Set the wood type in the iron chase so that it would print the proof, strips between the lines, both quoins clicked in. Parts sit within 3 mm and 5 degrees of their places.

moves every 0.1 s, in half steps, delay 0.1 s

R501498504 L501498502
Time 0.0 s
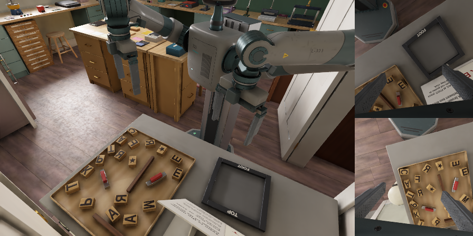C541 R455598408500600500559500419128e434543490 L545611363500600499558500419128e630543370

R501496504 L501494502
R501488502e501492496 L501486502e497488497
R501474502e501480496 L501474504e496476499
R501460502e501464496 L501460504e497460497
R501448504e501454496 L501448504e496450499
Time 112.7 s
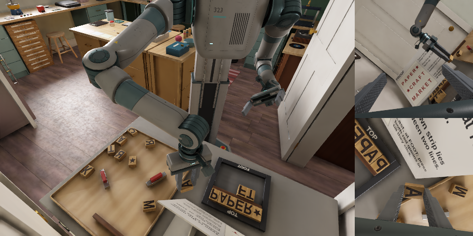C541 R514656339499600500408499460044e446570387 L586620404446485417433568531128e639627544

R660520522500426500500e626508455
R655524523500428500500e628510462
R647522525500432500500e626512470
R618520523501444498500
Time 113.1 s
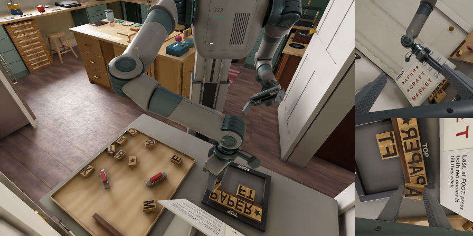C541 R540659342499600500433500425044e467572379 L586620404446485417433568531128e639627544

R588514519499458498500
R549508511499476498500
R523502506
R507500504500496500500
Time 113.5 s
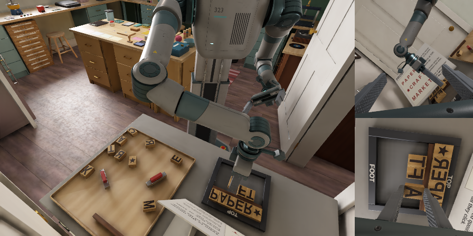C541 R557662345499600500456500410044e481574377 L586620405446485417433567531128e639627544

hold
hold
hold
hold
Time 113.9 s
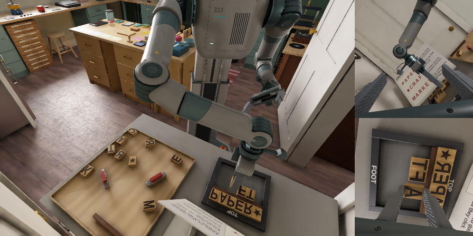C541 R558662346499600500458500409044e482574377 L586620405446485417433568531128e639627544

hold
R495498503
hold
hold
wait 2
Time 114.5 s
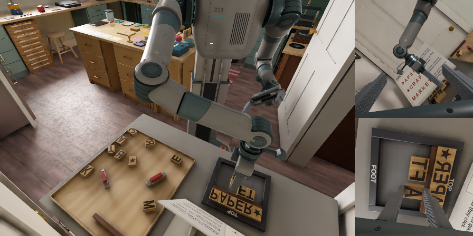C541 R557662346499600500457500409044e481574377 L586620405446485417433568531128e639627544

R499516502
R499532502
R499540502
R500534500499500498500
R503520495
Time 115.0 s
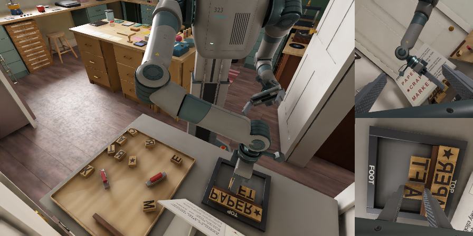C541 R557666346499600500458500409044e482576377 L586620405446485417433568531128e639627544

R511510490
R518502486
R526500486
R531498485
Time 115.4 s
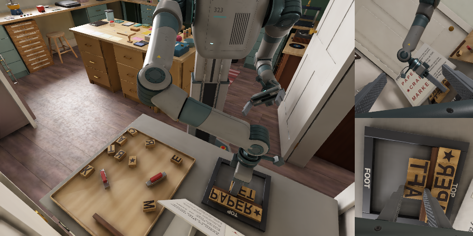C541 R559669344500600500458500409044e484578378 L586620405446485417433568531128e639627544

R531500485
R524500488
R519500491
hold
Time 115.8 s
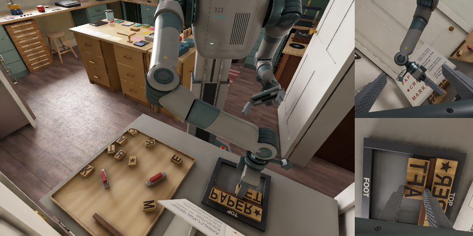C541 R564670342500600500458500409044e490578377 L586620404446485417433567531128e639627544

hold
R500498500
hold
hold
R499498502500500500510
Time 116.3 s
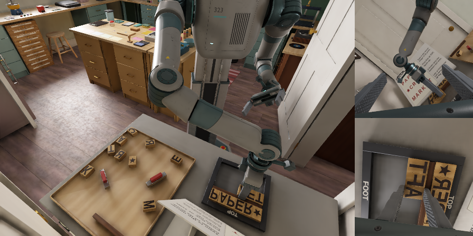C541 R565670341500600500458500409044e492579377 L586620405446485417433568531128e639627544

R499498502500500500505
hold
R497496503
R497490503
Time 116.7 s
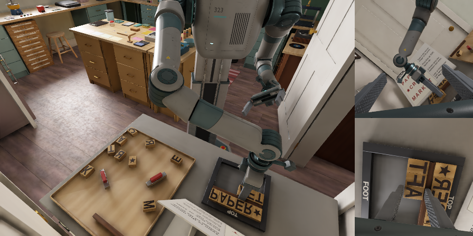C541 R565670341500600500458500409049e492579377 L586620404446485417433567531128e639627544

R497484503
R498476501
R495468503500498500500
R480456513500488500500
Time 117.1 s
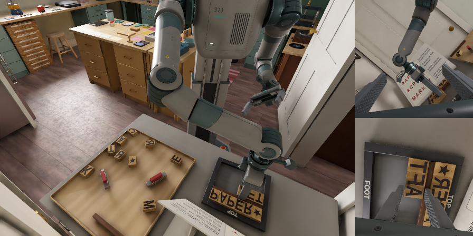C541 R565668341500600500458500409049e491578377 L586620405446485417433568531128e639627544

R460448527500474500500
R425448548500450500500
R391454568500428500500
R366466582500410500500
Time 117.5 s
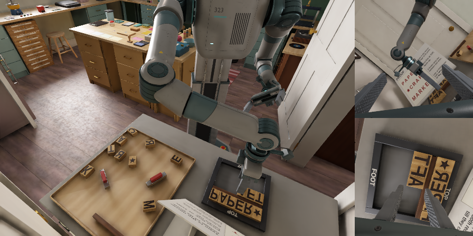C541 R560661344500600500469500405049e483573376 L586620404446485417433567531128e639627544

R353480593502402501500
R348490596501398502500
R347498600501396502500
R348500598501394502500e354466565
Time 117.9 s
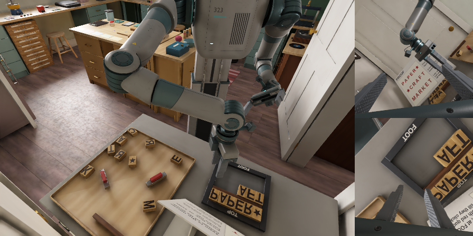C541 R537656358500600499521499402049e458567381 L586620405446485417433568531128e639627544

R347500600504394501500e358462574
R348502598504396501500e366462582
R347508600504396501500e369470595
R348518598501396502500e373472605
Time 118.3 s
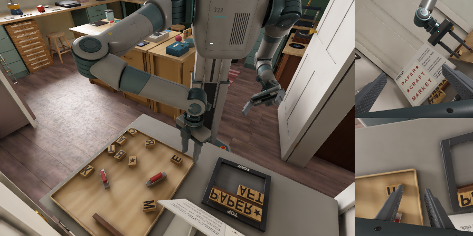C541 R512657373500600499572499431049e434561392 L586620405446485417433568531128e639627544

R349526598501396502500e381476613
R354530596501400502500e389478620
R364528590502404501500e403480621
R389524574502422501500e425484604
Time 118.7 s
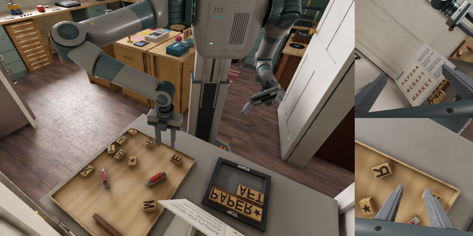C541 R487660388500600499598500482049e413557410 L586620405446485417433568531128e639627544

R419518555502442501500e448490579
R454510533499466502500e472492544
R479504517e489496520
R494500507499494502500
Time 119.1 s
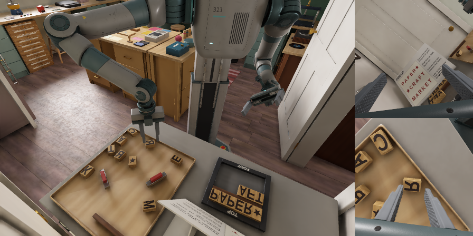C541 R472664398501600500598499520049e403555425 L586620405446485417433568531128e639627544

hold
hold
hold
hold
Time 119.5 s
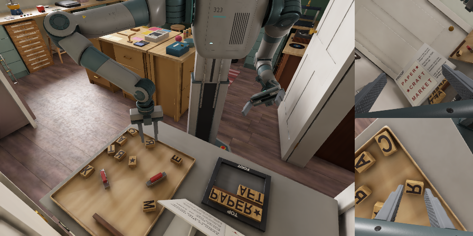C541 R471664399500600499597500522049e402555426 L586620404446485417433568531128e639627544

hold
R504498499
hold
hold
hold
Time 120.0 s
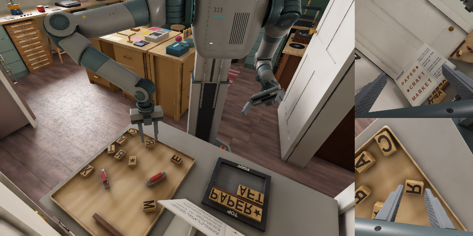C541 R471664399500600499597500522049e402555426 L586620405446485417433568531128e639627544

hold
R501502504502498501507
R501510504502496501500
R501522504
R501532502
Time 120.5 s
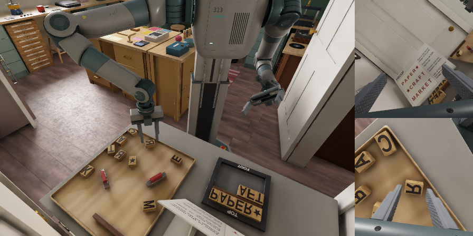C541 R471665399500600500597500523056e403555425 L586620405446485417433568531128e639627544

R501526502
hold
R501504502
R501500502
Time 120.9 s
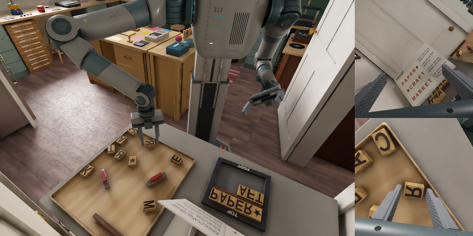C541 R471669399500600501597500524056e404557424 L586620404446485417433568531128e639627544

hold
hold
R502498501500500500481
hold
hold
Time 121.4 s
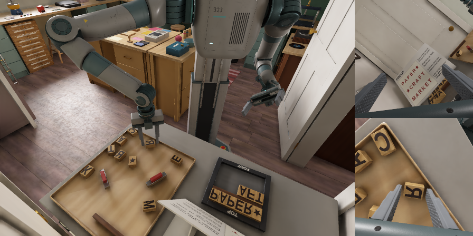C541 R471670399500600500597500524045e404557424 L586620405446485417433568531128e639627544

hold
R501488502
R501472502500500500490
R509452496500506500500
R526438486500518500500
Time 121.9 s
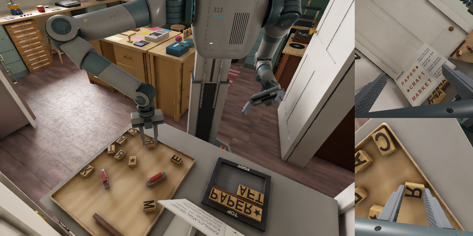C541 R471668399500600501597500524044e403557424 L586620404446485417433568531128e639627544

R554436469500538500500
R586442450500562500500
R613456433499582502500e579502391
R631472421499594502500e599514377
